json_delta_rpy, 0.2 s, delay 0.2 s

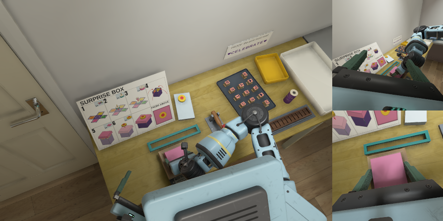R 452 -209 87, 53 -20 -82, -35 -94 0, 87. L 418 -3 365, 38 -92 -11, -88 -33 -33, 110. Camera 267 72 1236, 30 -32 -90, -70 -71 2

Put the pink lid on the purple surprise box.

{"right": {"grip": 0.92}}
